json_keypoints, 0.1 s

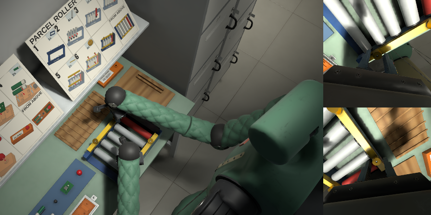R 708 50 98, 7 2 -100, 96 -26 7, 36. L 490 176 86, 2 -3 -100, -63 -78 1, 36. Base. Camera 129 505 1742, 25 -35 -90, -75 -66 5
{"right": {"points": [699.0, 47.2, 217.3, 681.0, 57.3, 95.9, 734.8, 42.9, 99.5]}, "left": {"points": [487.0, 179.1, 206.0, 472.0, 154.1, 86.2, 507.3, 198.1, 85.9]}, "base": [0.0, 0.0, 0.000]}

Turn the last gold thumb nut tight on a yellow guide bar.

{"right": {"points": [680.9, 25.6, 244.4, 678.0, 43.6, 122.6, 730.8, 27.8, 131.7]}, "left": {"points": [479.2, 183.2, 220.2, 476.8, 150.9, 101.3, 500.5, 202.2, 100.3]}, "base": [0.0, 0.1, 0.000]}
